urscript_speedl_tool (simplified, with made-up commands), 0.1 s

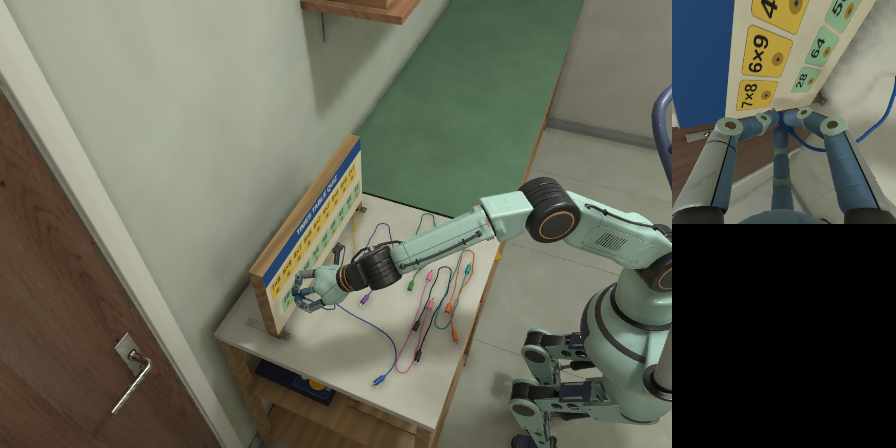R -144 1005 704, -73 65 21, 53 74 -42, 10, tips 0 -15 147, 11 2 144, -12 2 144. Base. Camera 1198, -4 73 68, 100 6 0

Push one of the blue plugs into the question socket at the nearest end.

speedl(in_tool([0.000, -0.016, 0.033, 0.00, 0.00, 0.00]), a=5)
rq_move(255)
set_thumb([0.000, 0.000, 0.000])
set_index([0.000, 0.000, 0.000])
set_middle([0.000, 0.000, 0.000])
set_base([0.000, 0.000, 0.00])
